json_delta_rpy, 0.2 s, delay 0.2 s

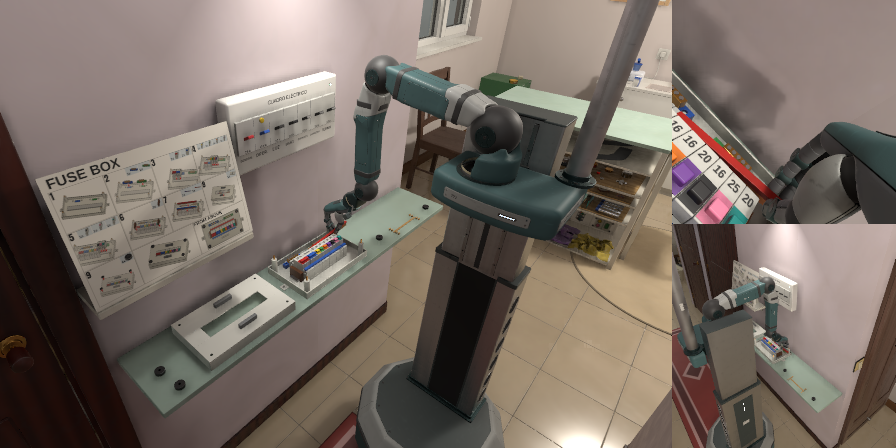R 47 -480 77, -4 -4 -100, 5 -100 4, 5, tips 15 35 124, 21 55 125, 4 55 125. Base. Camera 991 337 936, -63 -54 -56, -66 75 3

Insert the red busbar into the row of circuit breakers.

{"arm": {"position": {"x": 0.1, "y": 1.6, "z": -1.4}, "grip": 0.00}}
